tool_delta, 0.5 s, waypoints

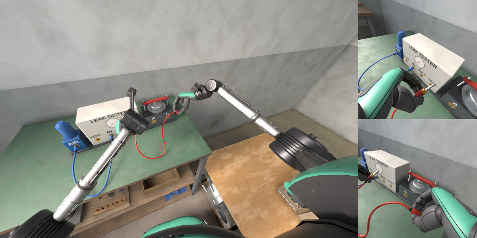R 0 401 478, -37 90 -24, -66 -7 75, 10, tips 16 35 123, 23 60 125, 6 60 124, -10 43 56, -22 42 51. L -197 402 375, 15 76 63, 98 -20 0, 10, tips 15 -34 124, 23 -59 125, 7 -59 124, -10 -43 56, -22 -42 51. Base. Camera 1384, 1 69 72, 100 -1 0

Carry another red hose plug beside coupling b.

R460508568506472465490t501512496i500493498m500495498r500500500l500500500 L471486554500485470490t501486495i499507498m499506498r500500500l500500500 B500500500
